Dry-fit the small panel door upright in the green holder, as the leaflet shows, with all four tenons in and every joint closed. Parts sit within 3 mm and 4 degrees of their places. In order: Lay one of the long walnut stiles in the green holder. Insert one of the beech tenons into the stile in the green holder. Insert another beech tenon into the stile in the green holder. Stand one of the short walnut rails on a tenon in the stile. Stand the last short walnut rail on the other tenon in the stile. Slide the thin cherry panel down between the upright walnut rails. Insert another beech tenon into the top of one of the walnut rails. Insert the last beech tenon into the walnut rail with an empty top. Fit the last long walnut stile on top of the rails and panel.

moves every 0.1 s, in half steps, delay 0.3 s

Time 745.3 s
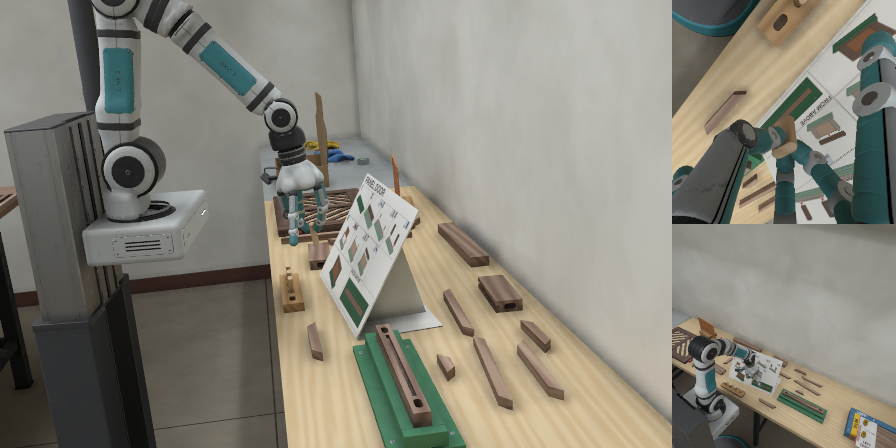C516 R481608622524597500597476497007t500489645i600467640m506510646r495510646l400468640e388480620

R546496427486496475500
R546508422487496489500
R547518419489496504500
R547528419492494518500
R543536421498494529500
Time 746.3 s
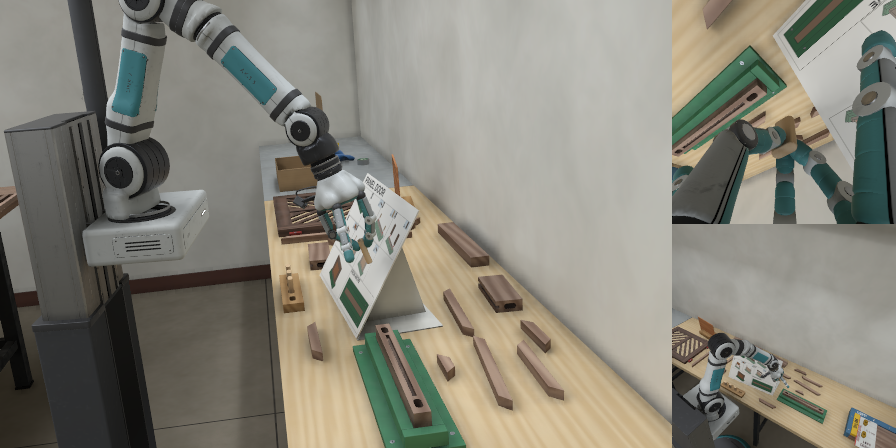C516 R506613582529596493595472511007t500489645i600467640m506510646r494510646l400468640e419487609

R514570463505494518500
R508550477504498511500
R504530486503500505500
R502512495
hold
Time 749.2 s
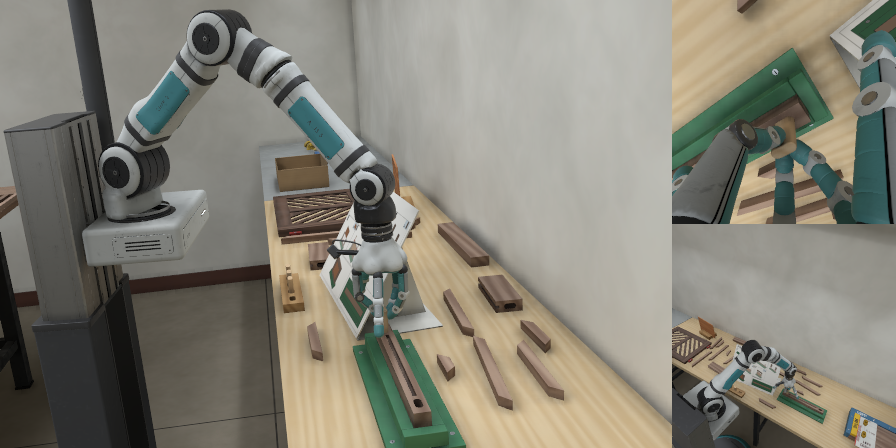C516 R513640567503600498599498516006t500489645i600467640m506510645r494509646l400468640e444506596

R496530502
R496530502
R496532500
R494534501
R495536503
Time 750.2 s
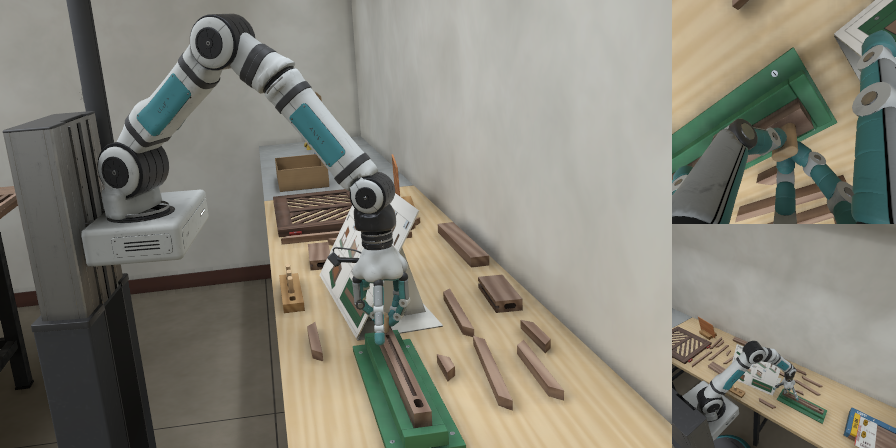C516 R512646567503600498599498516006t500490644i600467640m505511645r495510646l400468640e447510595

R496532500
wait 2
R498526501t500520486m490484488r511483487
R498520501t500499500m500499500r500499500
R497508499m500501500r500501500
R497496499m500501500r500501500
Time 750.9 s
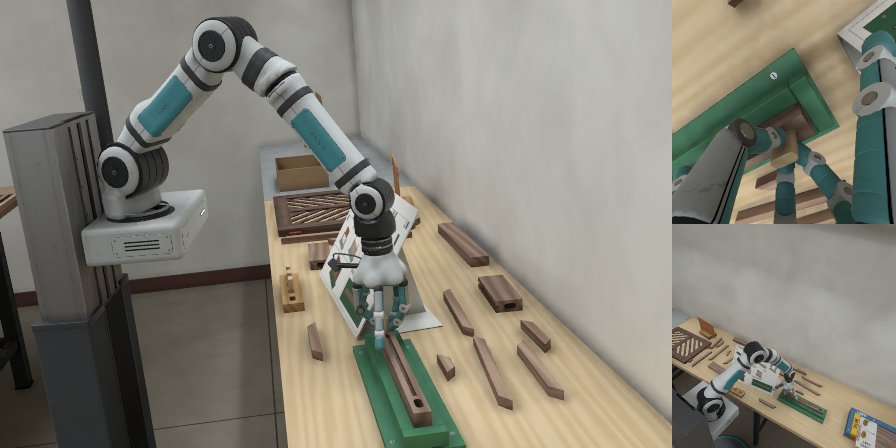C516 R513647567504600498599497516006t500489644i600467640m505510645r495510645l400468640e447510595

R497482499t500501500
R497468499501500502500t500501499
R496460500502500504500m499499499r501499499
R496464500t500502498
R498474501501500502500
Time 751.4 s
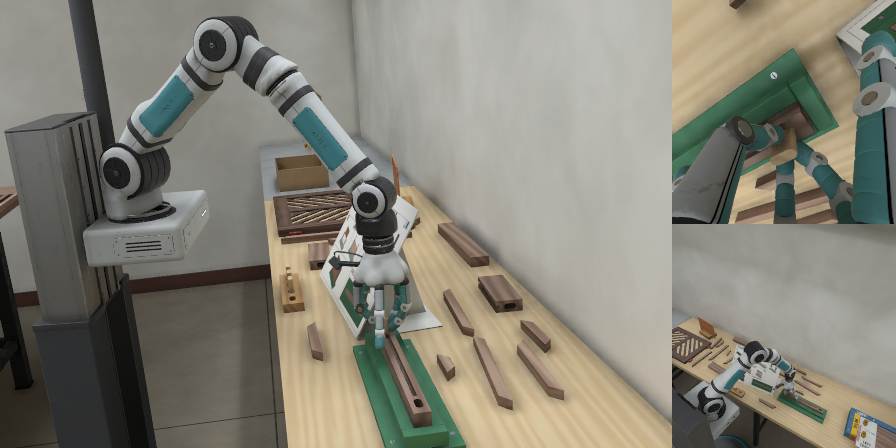C516 R513644567502600498599498516012t500486646i600467640m507512646r493512647l400468640e445508595

R498486501t500499501i506498495m501500500r499501500l494498495
R498492501501500502500t500498502i510497492m502501501l493498495
Rt500497502i510497492r498502500l492497494
Ri508498493l491497493
hold
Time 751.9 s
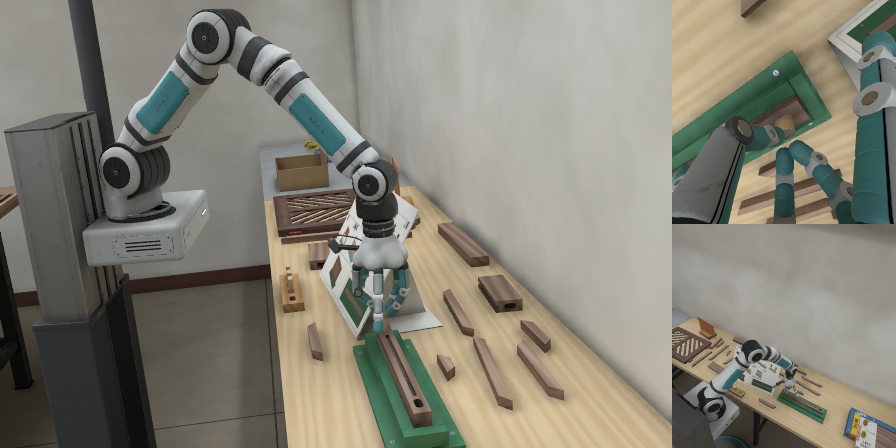C516 R512637567500600499599500516011t500487645i602467639m507512646r492511646l398467639e443506596

Rt500501501i504499497m500499501r500499501l495498495
Rt500504501m498496501r502497501l497499497
Rm497496500r502496500
Rt500505500m496495500r503495500
Rt500506500m496494500r503495500
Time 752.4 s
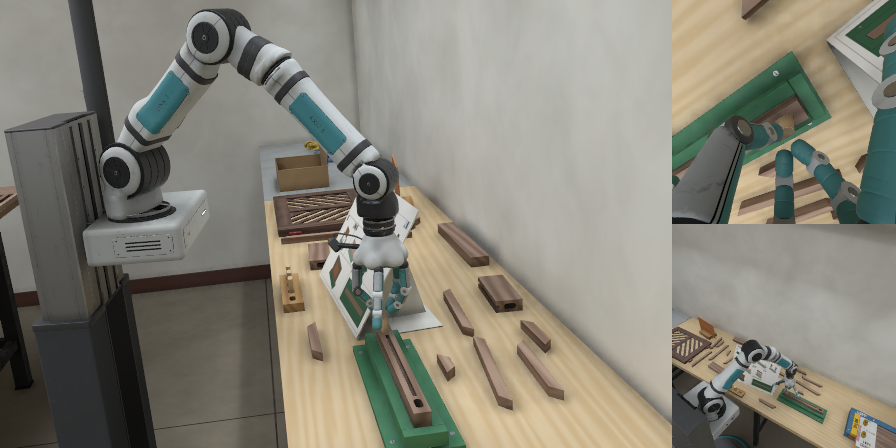C516 R512637567500600499599501516014t500485647i613464629m509512647r491513647l388464630e443506596

Rt500506500m495494502r504496500
Rt500505500m495495501r506494502
Rt500506497i501499499m493493497r506494497l501500501
Rt500518487i499500501m485481487r513484486l504502504
Rt500519487i494502505m485481487r514483486l506502505
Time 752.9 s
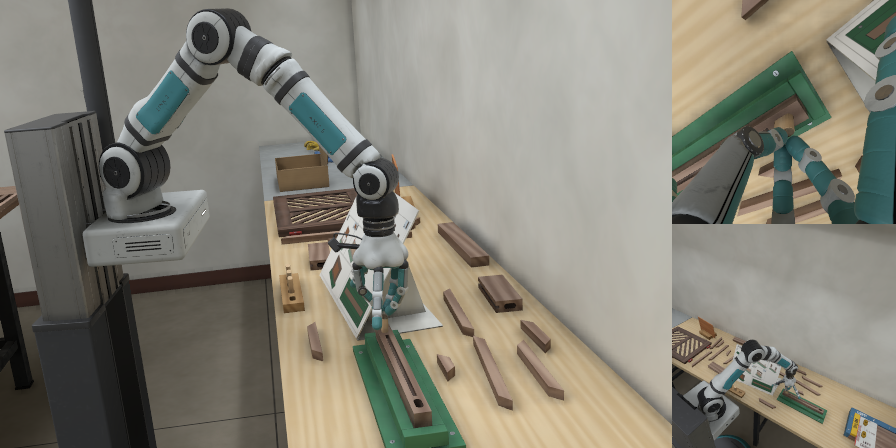C516 R512637567500600499599501516001t500493647i611464631m506507651r493507648l387463629e443506596

Ri492503507r514485488l506502505
R499500498t500510494m489489492r510491493l506502505
R499508498502500499500t500504498i494502505m494495497r506496497l506502505
R497518499t500502498i494502504m495497497r505498497l506502505
R497522499i499500501l506502504
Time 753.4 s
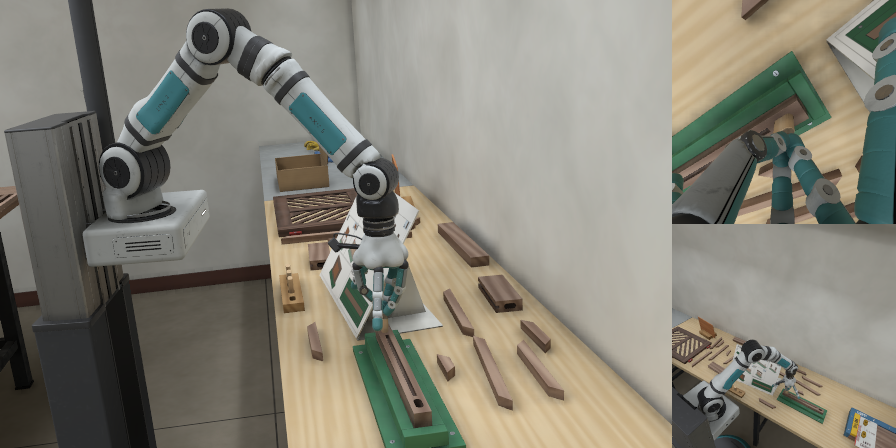C516 R512637567500600499599501516000t500496646i606466635m506504650r494504649l393465634e443506596

R496524500i502499498r505498497l502500501
R494532501t500504497i502499498l499500499
R494538501t500509495i502499498m492495496r508494496l499500499
R493540499t500507496m493497496r507496496l497499498
R493542499i502499498l496499497
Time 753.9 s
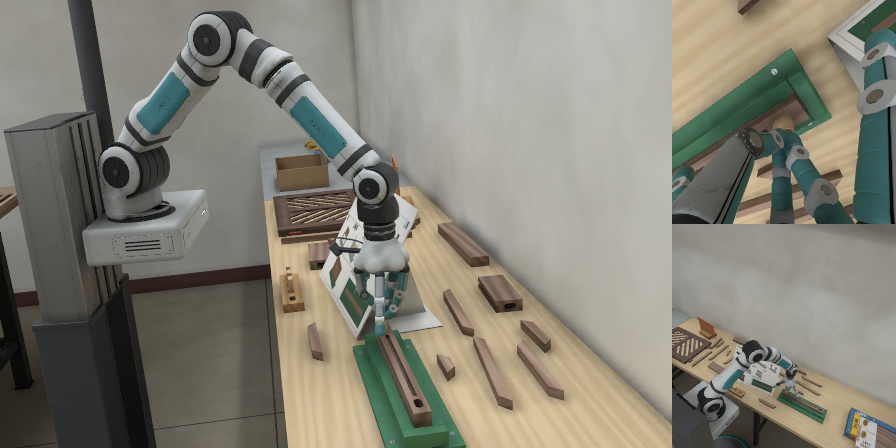C516 R513639567501600500599499516000t500493647i602467638m505502649r493505648l400467640e445507595

R493546499i503499498l495498496
R493548499t500508497i503499498m493496497r507496497
Rl497499498
R493546499
R494546501
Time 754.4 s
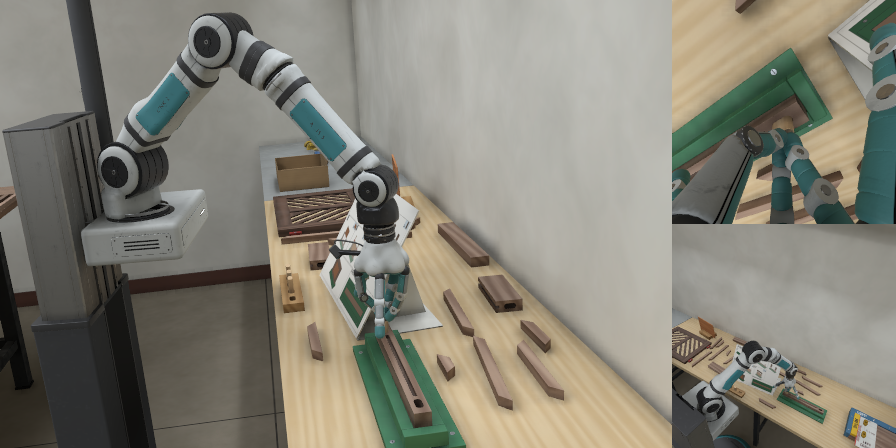C516 R513640567501600500599499516000t500492646i605466636m505502649r493504648l395466636e445508595

hold
Rt500508496i501500499m492495496r507495496l499500499
R494544501
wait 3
R497518499501500502500t500506497m494497497r505497497
R491530500t500495499i502499498m500506500r499506498l498499498
R489524501t500483500i505499496m508516501r491517501l496499496
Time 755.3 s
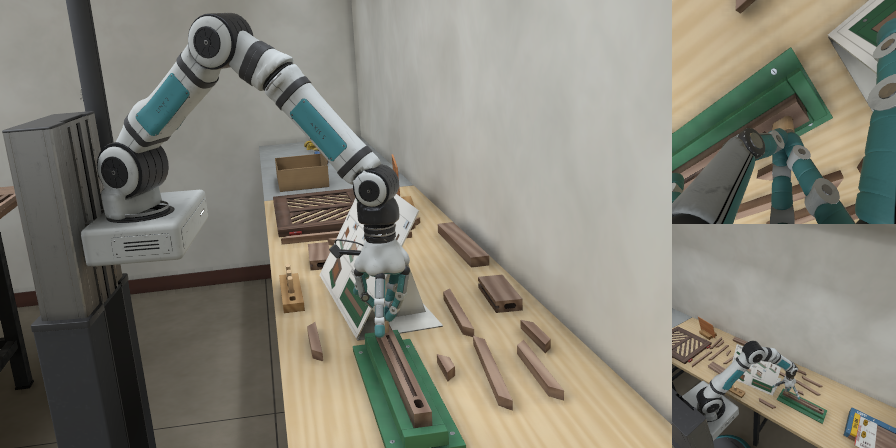C516 R513640567501600500599499516000t500493647i607465634m506502650r494504649l392465633e445508595

R488512502t500479500i505498496m510520499r489520500l496498496
R488494502499498503500t500484500m513523497r492514499
R494468501m512518495
R493462504m505507498
R493468504i501500499m501500500
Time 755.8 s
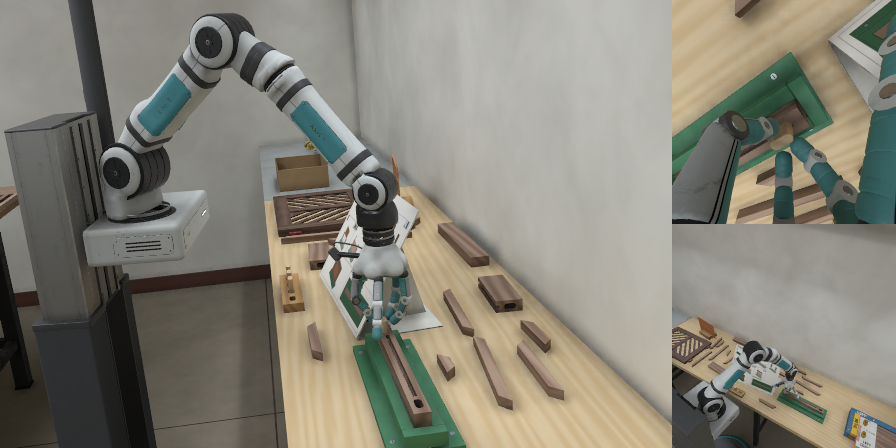C516 R512641567500600500599500516033t500474647i612463630m513518648r485521648l388463630e444507595

R496478502501500502500
R497488499m498497501
R497494499
hold
hold
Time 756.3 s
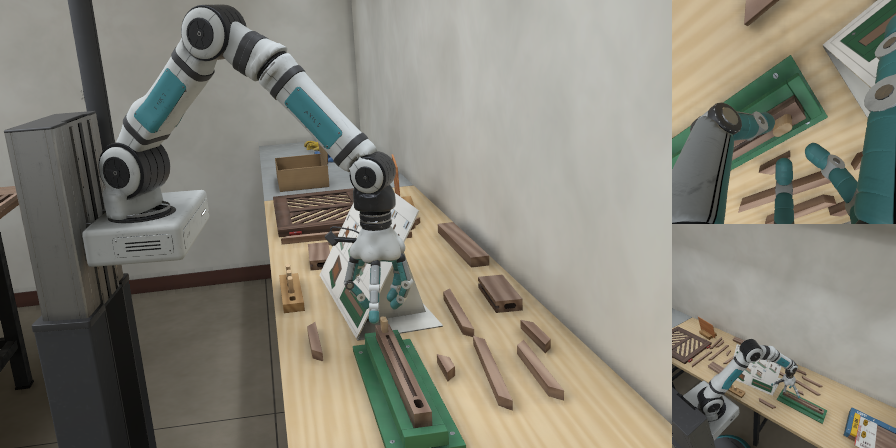C516 R511634568499600501599501516041t500472646i611464631m517523646r484523647l388463629e441504597

hold
hold
hold
R498500501
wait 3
R499488503499500498500
R499472507498500496500
R501450513496502493500
R501430518497502490500
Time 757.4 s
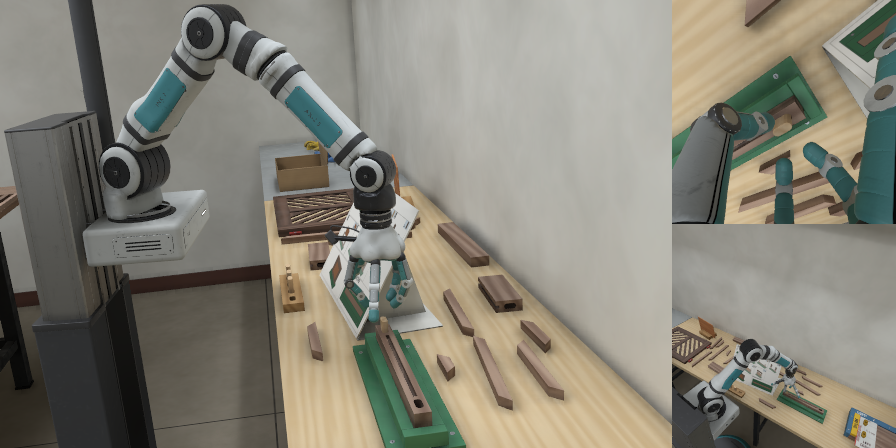C516 R511634568499600501599501516040t500472646i611464631m516522647r484523647l388463629e441503597

R499412528497502486500
R501404538494504481500
R497406549494504476500
R495410557494504473500
R492418564495504471500
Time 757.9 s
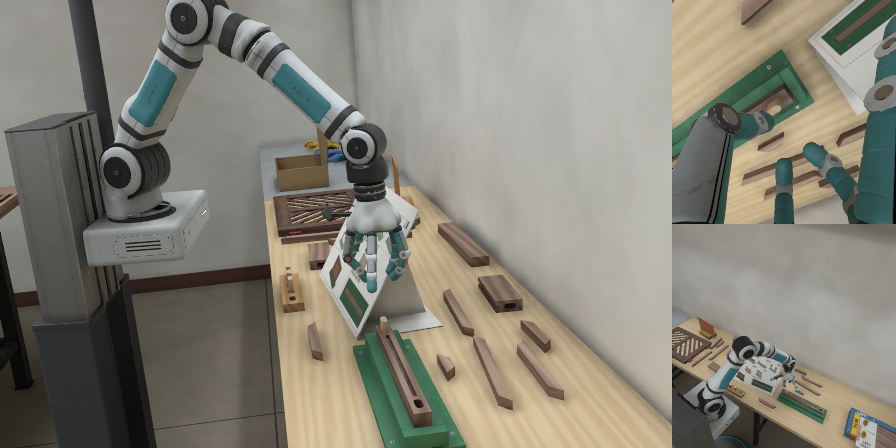C516 R512616573509600497599491515040t500472646i611464631m516522647r484523647l388463629e427492605

R488426570496502468500
R482436576500502466500
R477446579502502467500
R472458582505500472500
R465470586508500477500
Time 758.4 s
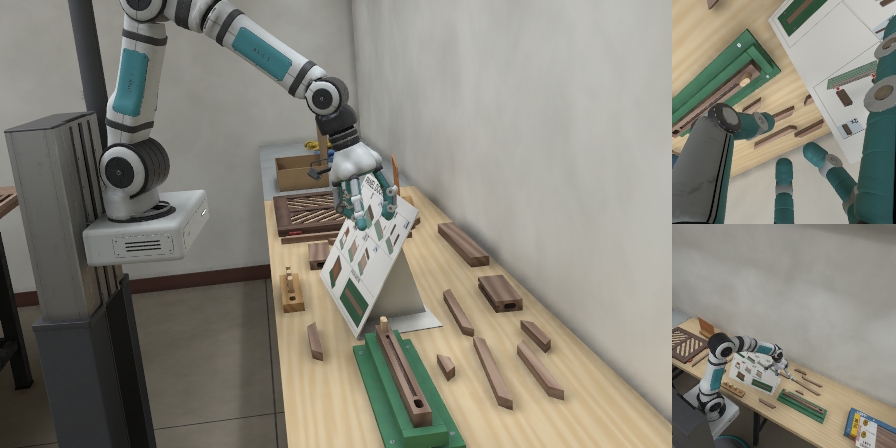C516 R511593590536593491593465513040t500472646i611464631m516522647r484523647l388463629e401482617

R460484588511498487500
R453496590513498495500
R450510587514498504500
R446522584513496511500
R443534579509496520500
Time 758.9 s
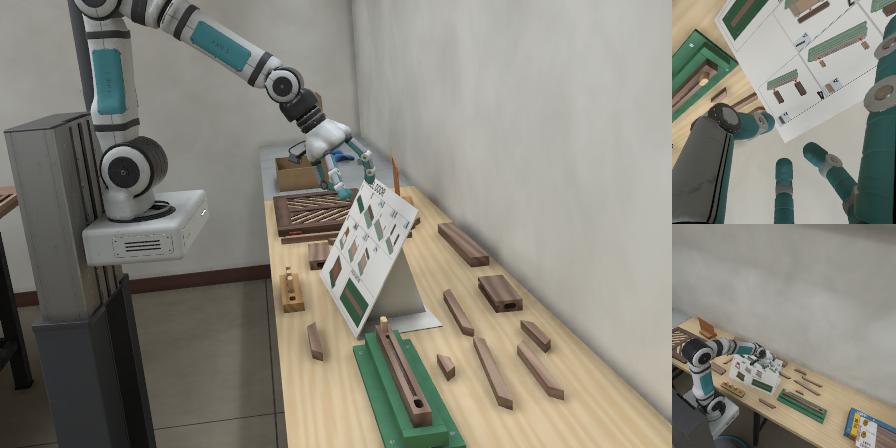C516 R503585614554584496584446509040t500472646i611464631m516522647r484523647l388463629e380481621

R442544573508496527500
R443552566506496531500
R442560560502496533500
R442568552499496532500
R444574547499496530500
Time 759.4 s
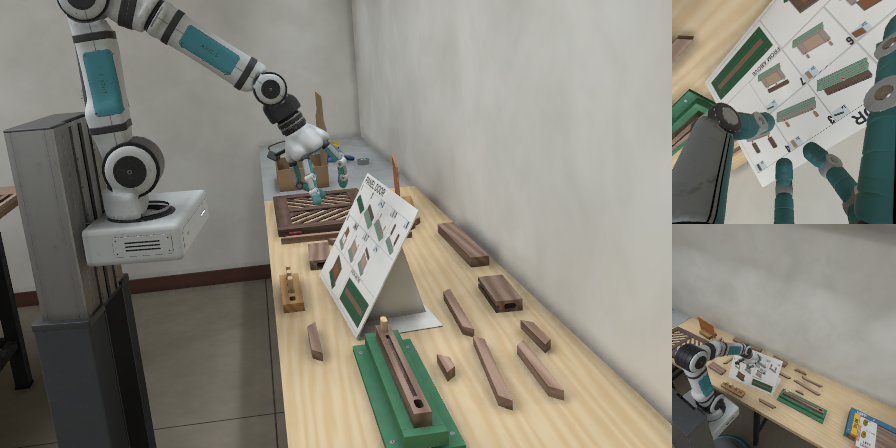C516 R487593636541591505591459507040t500472646i611464631m516522647r484523647l388463629e378481619

R444580540498496529500
R446584534497496524500
R452590529497498520500
R457592521495498516500
R465584515496498514500
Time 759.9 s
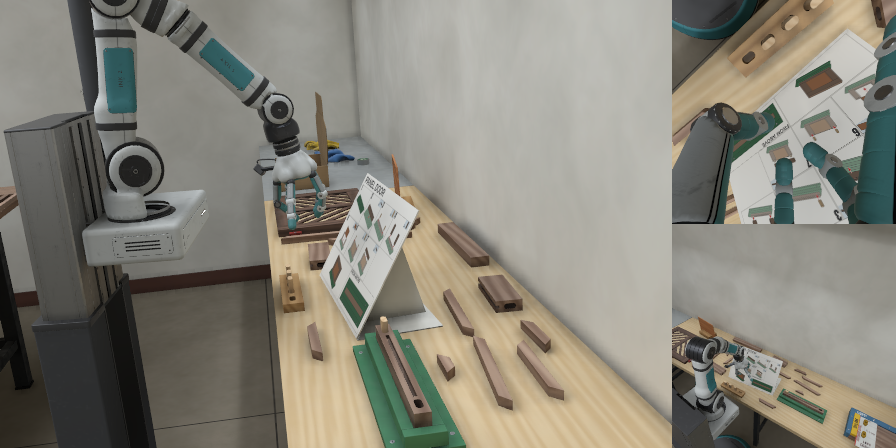C516 R473611649517599504598483510040t500472646i611464631m516522647r484523647l388463629e391480622

R472572511497498511500
R481552506
R488532502499500503500
R493514499501500502500
hold
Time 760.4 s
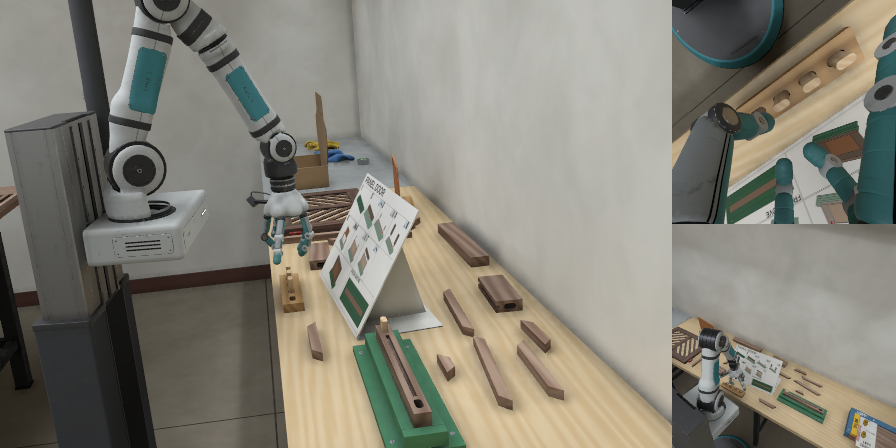C516 R461636655501600499599499512040t500472646i611464631m516522647r484523647l388463629e414486634

hold
hold
hold
hold
hold
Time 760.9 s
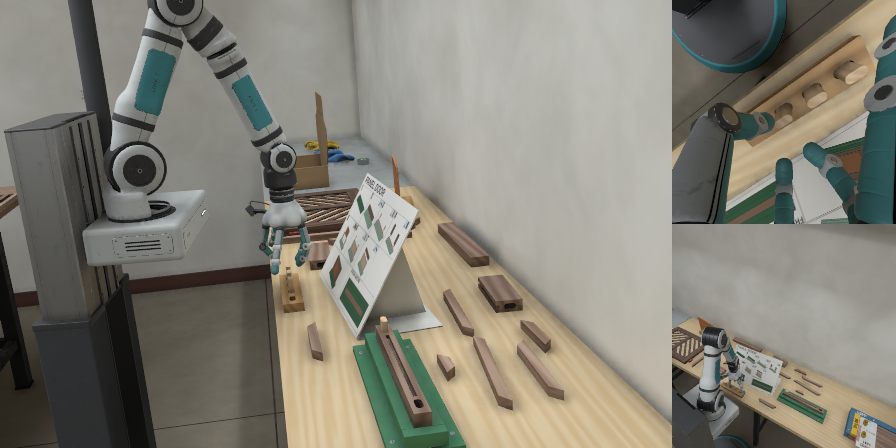C516 R460639655500600500599500512040t500472646i611464631m516522647r484523647l388463629e416487635

R498496496
hold
R499498498
hold
R499500498t500501500m499498500r501498500
R499506498t500505500m497496500r503495500
R499514498m497496500
R499524498t500505500m497496500r503495500
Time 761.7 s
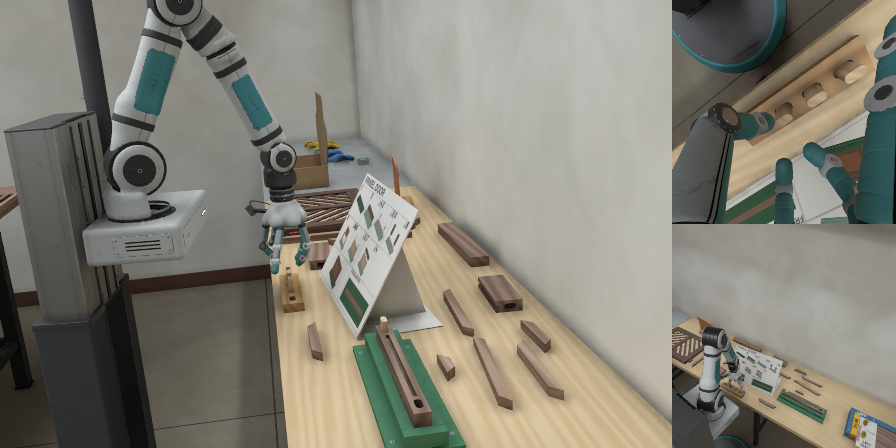C516 R460639655500600500599500512040t500472646i611464631m516522647r484523647l388463629e416487634

R499532498t500505500m497496500r504495500
R499538498t500505500m497496500r504495500
R499536498500498500500t500505500m497495500r504495500
R499528498t500505500m496495499r504495499
R498520496t500505500m496495499r504495499
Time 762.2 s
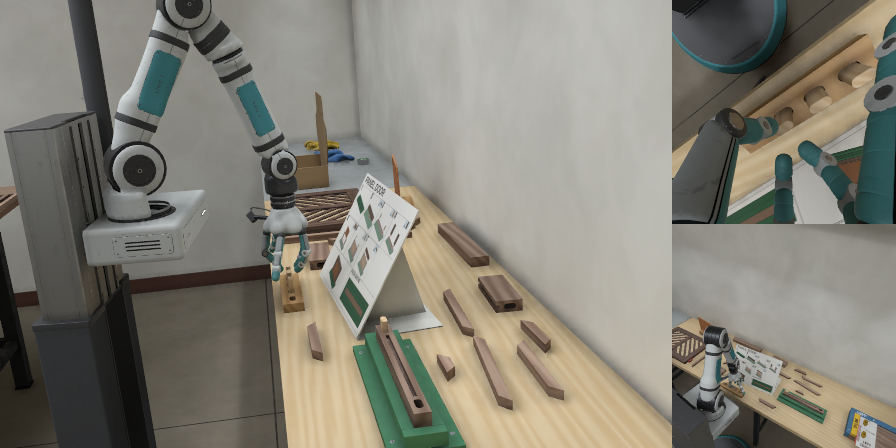C516 R460645655500600500599500512025t500479647i611464631m513517647r488516647l388463629e423490638

R498512496t500505500m496496500r504495500
R499506498t500505500m497496500r503496500
Rt500507496i501500499m497495497r504494496
Rt500522484i499500501m489483486r512483485l503501503
Rt500534470i496501503m482474474r519473473l505502505
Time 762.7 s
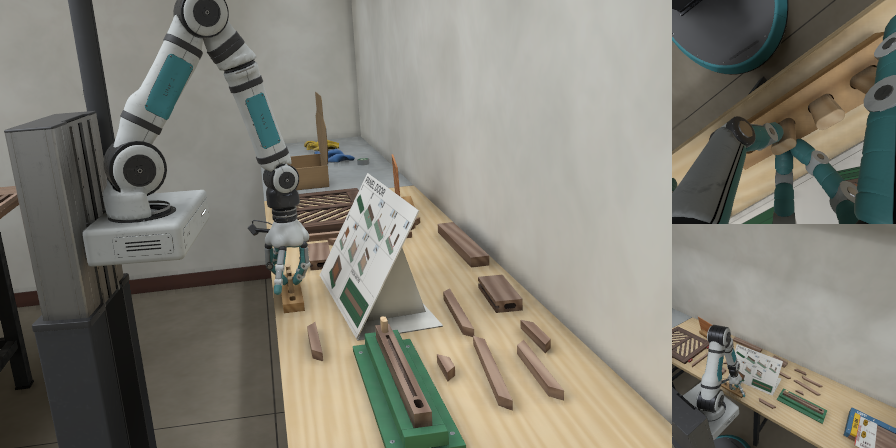C516 R460652655500600499599500513012t500485647i611464631m508512647r493511647l388463629e428493640

Rt500537465i494502505m480472471r520471469l506502505
Rt500536467i493502505m481473472r519471470l506502505
Rt500535468i494502505l506502505
Ri494502504l506502505
Ri494502504l506502504
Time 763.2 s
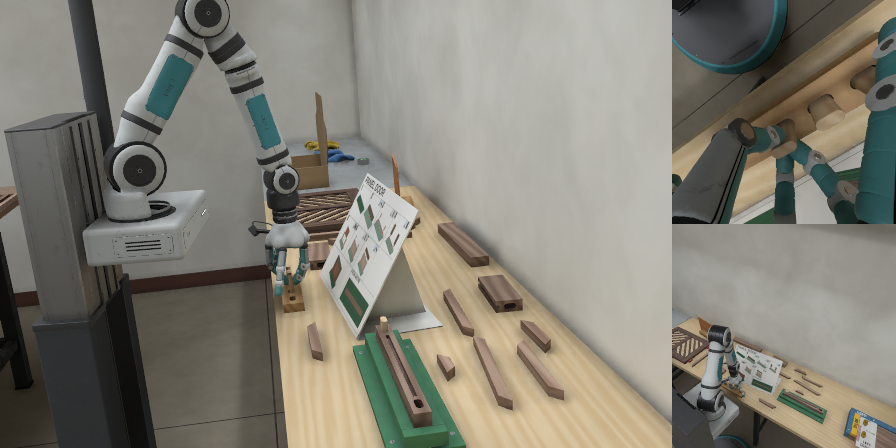C516 R460652655500600499599500513006t500488645i606465635m506510645r495509646l393465634e428494640

Rl506502504
R497494499i494502503l505502503
R497486499i494502503l506502504
R498476496
R500466496502502499500i494502503r518470470l504502502
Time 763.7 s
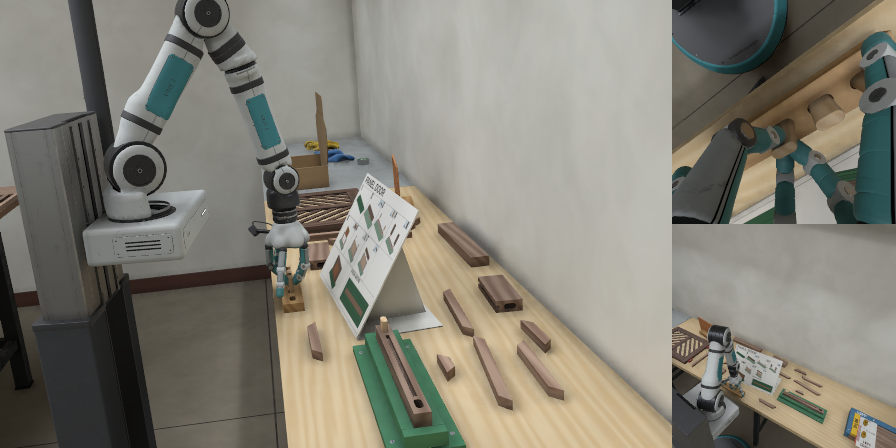C516 R460652655500600499599500513006t500488645i598468641m506510645r495509646l401468640e428493640

R504450491502508499500
R510434485503512496500
R517420477502518492500l502501501
R523414471504526491500l503501501
R527416467505530488500
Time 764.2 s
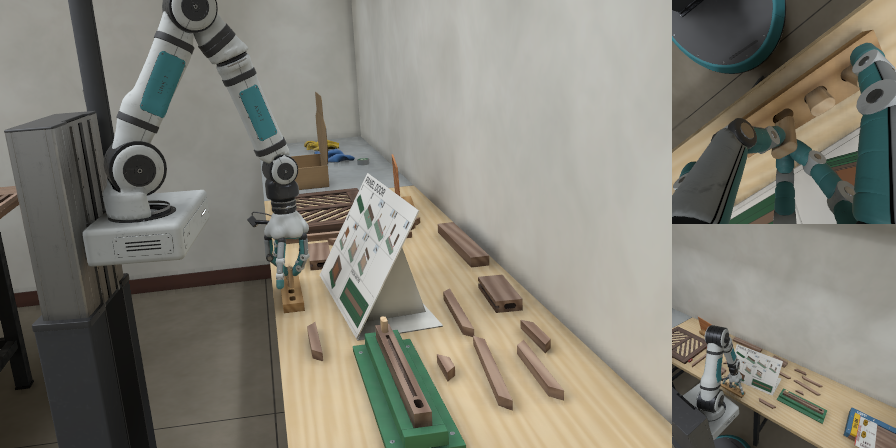C516 R461642654501600500600499509006t500488645i590471645m506509645r495509646l408470644e418487634

R530424463505532488500
R531434460505534488500
R532442459507534487500
R533448457506534485500
R532452455506534485500
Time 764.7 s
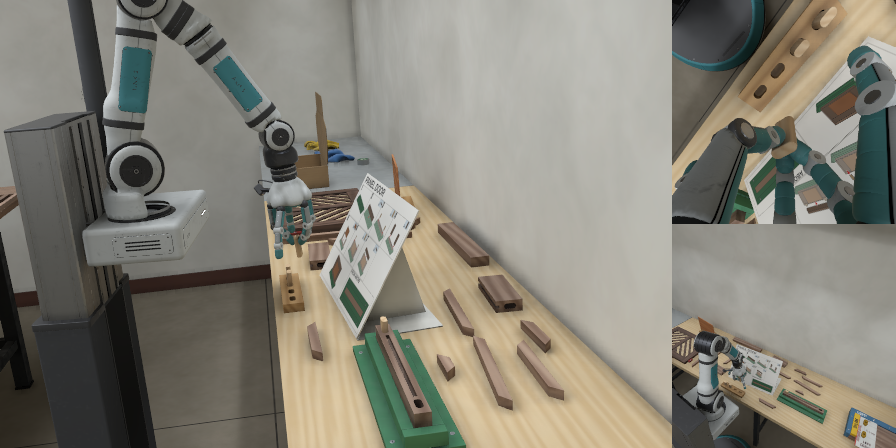C516 R469621646512599503598489483006t500488645i589471645m506509645r495509646l411471645e397481623

R532456455506532485500
R532458455506532485500
R531460453506534485500
R530464451508534486500
R532466450507532484500
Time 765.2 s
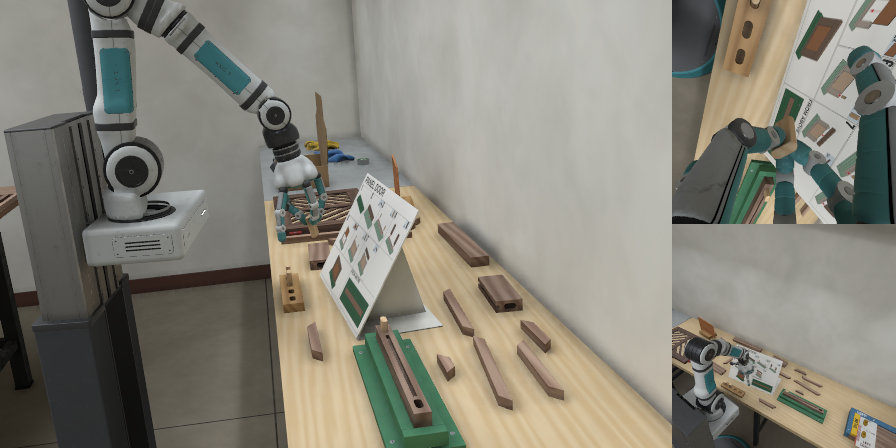C516 R477609636524597504587480456006t500488645i589471645m506509645r495509646l411471645e387480620

R531468449507532484500
R531470449507534484500t500534469m482472472r517469469
R530472447506534483500
R529474445506532483500
R531476444507532484500
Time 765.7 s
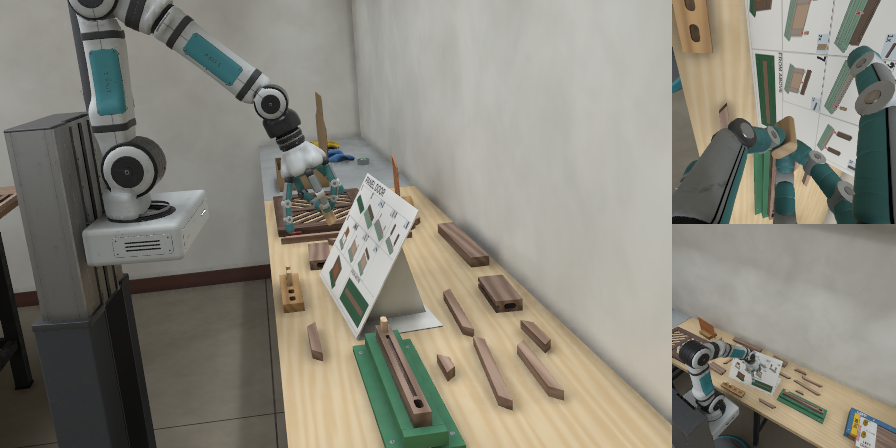C516 R487598621539592501563474427006t500488645i589471645m506509645r495509646l411471645e380480620

R532478441508532486500
R531482440508532486500
R531482435509534488500
R530484433510534490500
R530486431512534493500
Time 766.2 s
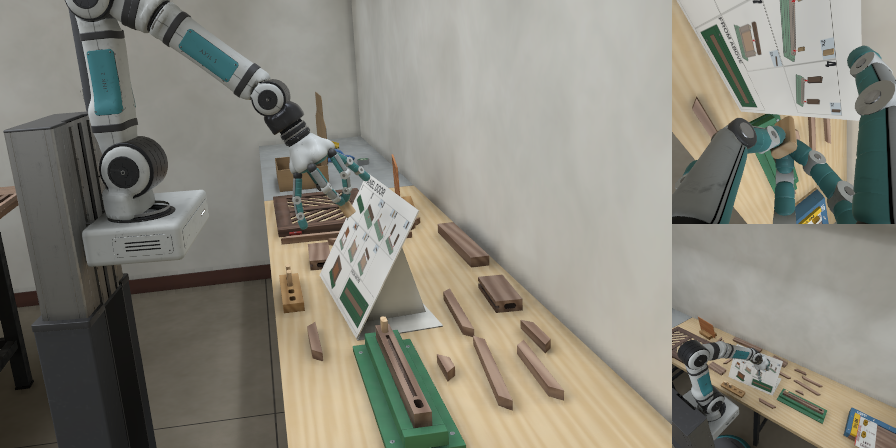C516 R496591606551586494534473410006t500488645i589471645m506509645r495509646l411471645e381480621

R529490429511534496500
R528492427511536496500
R527496426511536494500
R527498424511534494500
R525502425513534495500
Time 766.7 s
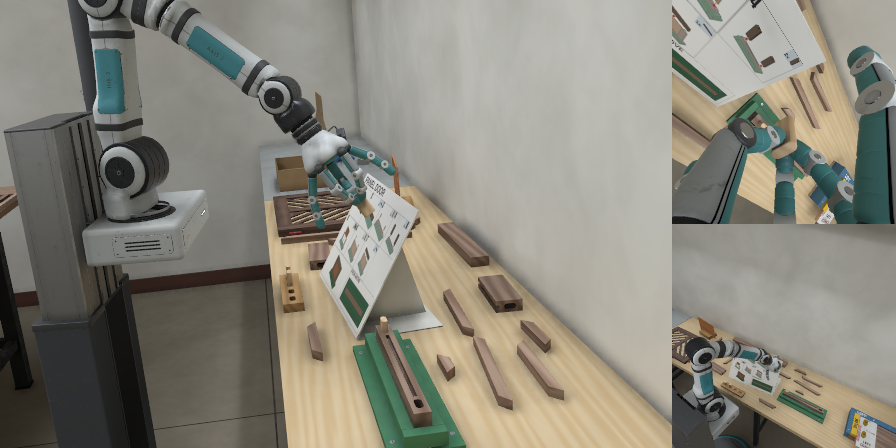C516 R505588588553583486502482402006t500488645i589471645m506509645r495509646l411471645e390480619

R524504423514534497500
R523508421512534498500
R519510423513534502500
R519512426515532506500
R517514427516532507500
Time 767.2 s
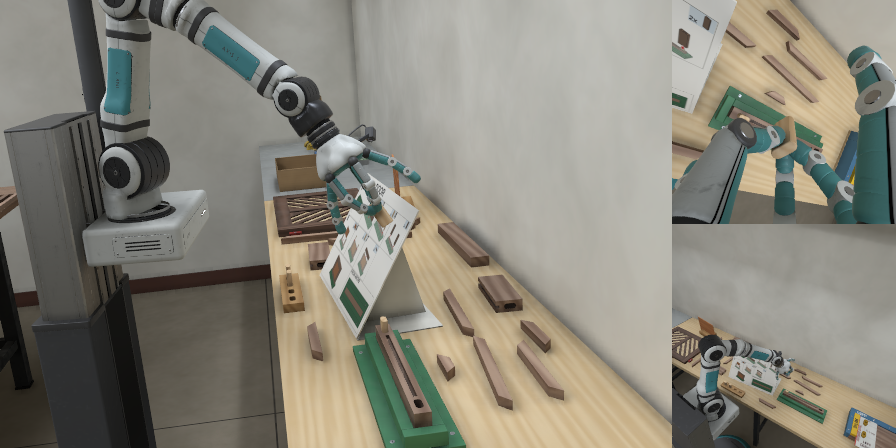C516 R513588567551584479469495405006t500488645i589471645m506509645r495509646l411471645e403482613

R514518426516532509500m483472473r517468469
R512522427515532510500
R512524427515530510500
R511526428515530510500
R511530428515532510500
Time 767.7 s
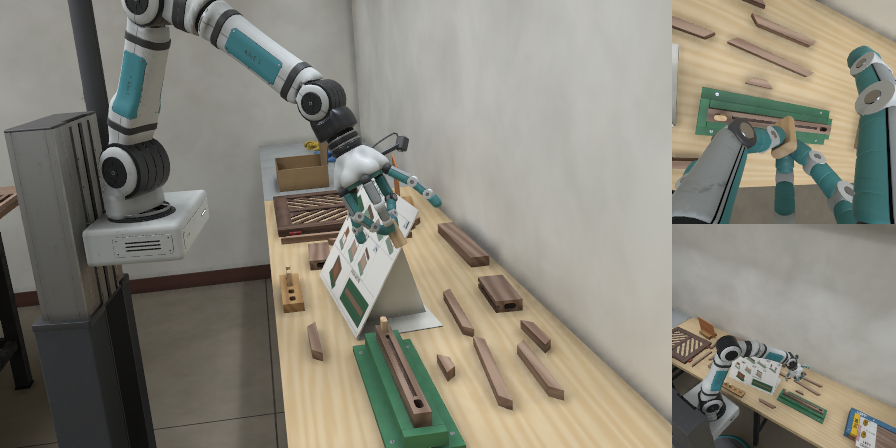C516 R517593547538590478442505419006t500488645i589471645m506509645r495509646l411471645e417488602

R509534429515532510500
R506538428516532512500
R504542429514532513500
R504546429513532511500
R503552430513530511500
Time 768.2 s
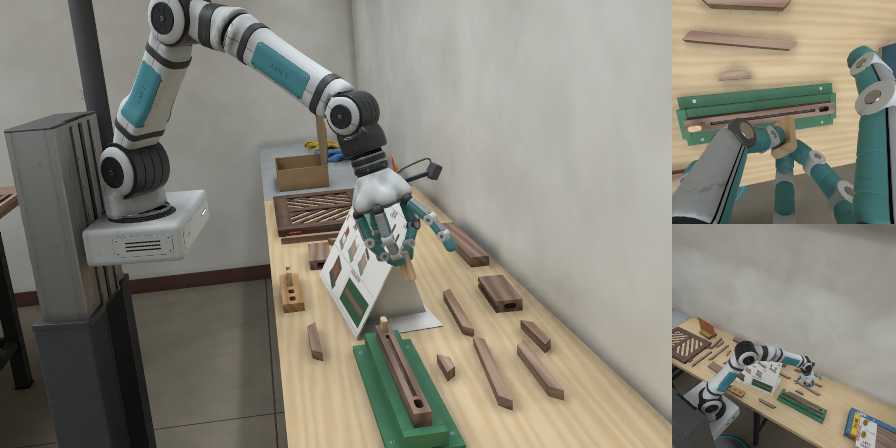C516 R520602527522596484420508441006t500488645i589471645m506509645r495509646l411471645e432500588

R501560431511530512500
R499570436511530512500
R499576441510528510500
R498574451508522510500
R497568461505518509500
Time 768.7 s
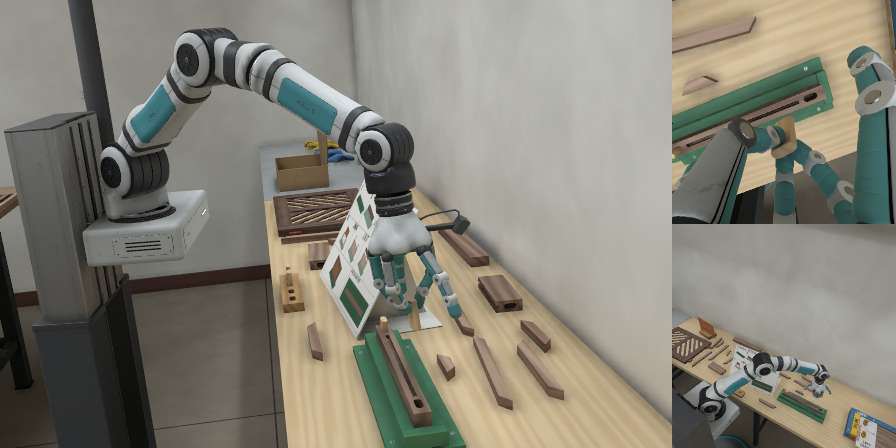C516 R521617508506599492405504468006t500488645i589471645m506509645r495509646l411471645e444522572

R497548474503512505500
R499530485501508502500
R499510494
hold
Rt500534470m484471473r516468469
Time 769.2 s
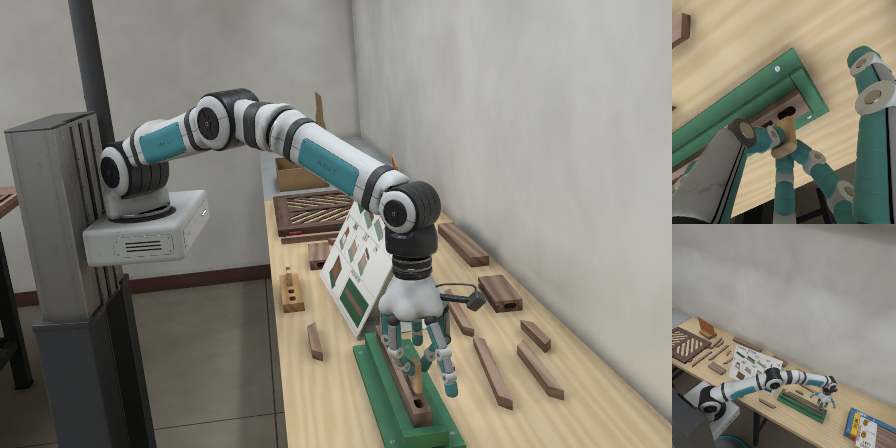C516 R521635497498600499401497485006t500488645i589471645m506509645r495509646l411471645e449544563

hold
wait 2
R497498504
R497496506
hold
hold
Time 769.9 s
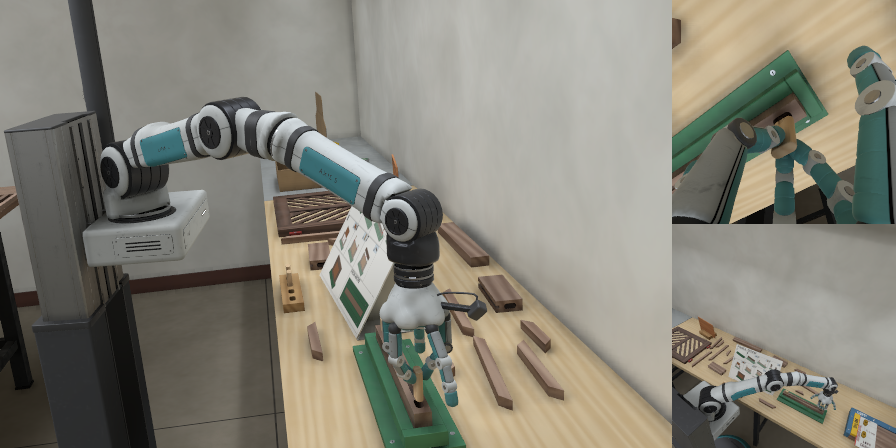C516 R521636496498600498401497486006t500488645i589471645m506509645r495509646l411471645e449545563

hold
R498498501
R498500501502500499500
R498502501504500498500
R496504500504498500500
R496506500504498500500
